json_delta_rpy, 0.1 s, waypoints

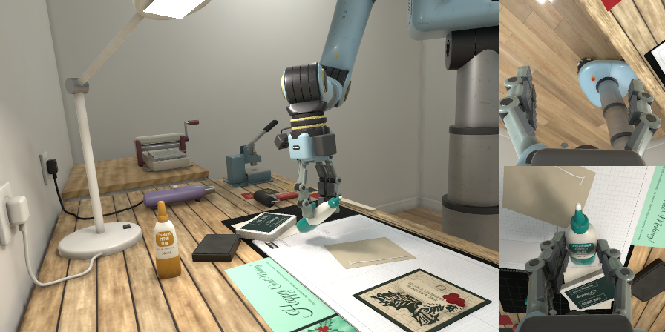R 376 -323 80, 5 9 -99, 80 -60 -1, 37. L 501 241 210, 0 0 -100, 0 -100 0, 104. Camera 983 -208 287, -91 -37 -19, -36 93 -7

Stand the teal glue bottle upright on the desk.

{"right": {"position": {"x": -2.1, "y": -2.9, "z": 3.7}, "rotation": {"roll": 7.4, "pitch": -5.4, "yaw": 1.2}, "grip": 0.33}, "left": {"position": {"x": 0.0, "y": 0.3, "z": 0.0}, "rotation": {"roll": 0.0, "pitch": -0.1, "yaw": 0.0}}}
